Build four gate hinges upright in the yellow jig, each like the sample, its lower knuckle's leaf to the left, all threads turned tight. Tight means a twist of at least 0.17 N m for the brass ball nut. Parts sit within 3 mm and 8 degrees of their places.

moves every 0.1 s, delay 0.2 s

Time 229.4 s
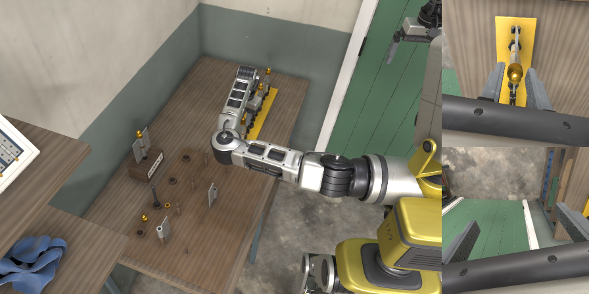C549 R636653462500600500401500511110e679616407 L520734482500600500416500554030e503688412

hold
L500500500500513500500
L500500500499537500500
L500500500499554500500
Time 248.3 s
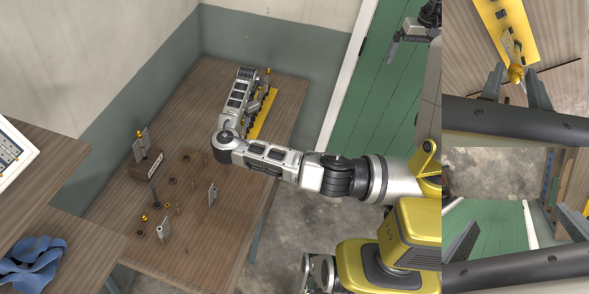C549 R636653462500600500401500511110e679616407 L520735482500600500562500421031e503687412

L500500500500445500500
L500500500500445500500
L500500500500445500500
L500500500500445500500
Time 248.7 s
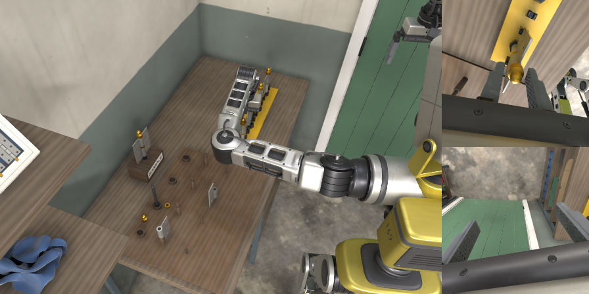C549 R636653462500600500401500511110e679616407 L520735482500600500600500492031e503687412

L500500500500444500500
L500500500500444500500
L500500500500445500500
L500500500500449500500
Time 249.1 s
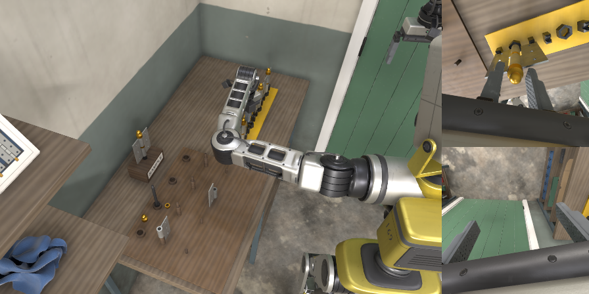C549 R636653462500600500401500511110e679616407 L520735482500600500573500568031e503688412

L500500500500468500500
L500500500500488500500
hold
hold
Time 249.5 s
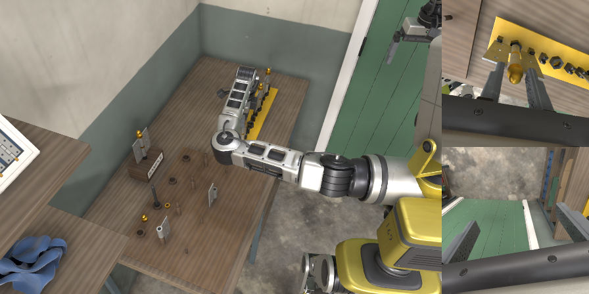C549 R636653462500600500401500511110e679616407 L520735482500600500523500597031e503688412

L500500500500501500469
hold
hold
hold
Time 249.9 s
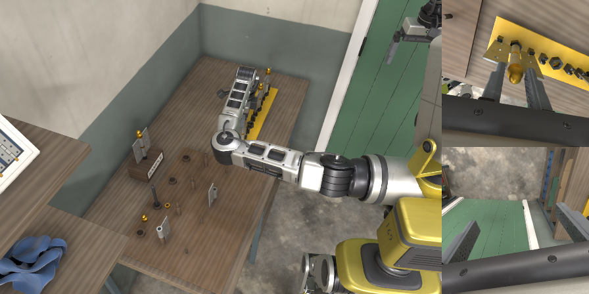C549 R636653462500600500401500511110e679616407 L520735482500600500523500597020e503688412

L500500500500504500500
L500500500500523500500e499495499
L500500500500543500500
L500500500500553500500
